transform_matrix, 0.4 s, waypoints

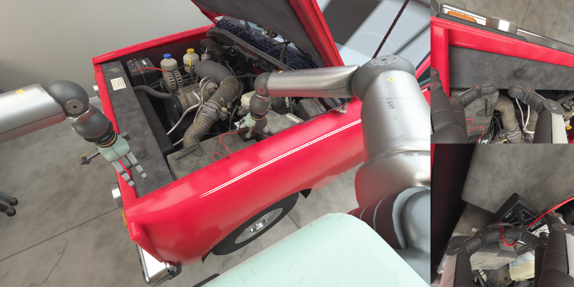R 607 -463 1044, 25 -22 -94, 76 65 5, 2, tips 0 -11 128, 23 79 145, 0 9 130, -23 77 145. L 615 90 1129, 26 -6 -96, 94 23 24, 18, tips 0 19 129, 23 -103 129, 0 -17 131, -23 -103 129. Base. Head -25 48. Camera 122 -32 1647, 61 -28 -74, -42 -91 0
right matrix: -0.605 0.756 0.251 0.607 0.723 0.653 -0.223 -0.463 -0.333 0.047 -0.942 1.044; gripper: 0.002; thumb: 0.000 -0.011 0.128; index: 0.023 0.079 0.145; middle: 0.000 0.009 0.130; ring: -0.023 0.077 0.145
left matrix: -0.206 0.944 0.259 0.615 0.972 0.228 -0.055 0.090 -0.111 0.241 -0.964 1.129; gripper: 0.018; thumb: 0.000 0.019 0.129; index: 0.023 -0.103 0.129; middle: 0.000 -0.017 0.131; ring: -0.023 -0.103 0.129
base: 0.000 0.000 0.000
head: -0.437 0.836

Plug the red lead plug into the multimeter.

right matrix: -0.611 0.755 0.238 0.609 0.723 0.655 -0.221 -0.464 -0.323 0.037 -0.946 1.044; gripper: 0.000; thumb: 0.000 -0.002 0.122; index: 0.023 0.089 0.139; middle: 0.000 -0.007 0.119; ring: -0.023 0.088 0.140
left matrix: -0.206 0.944 0.257 0.618 0.972 0.227 -0.054 0.088 -0.109 0.239 -0.965 1.128; thumb: 0.000 0.018 0.129
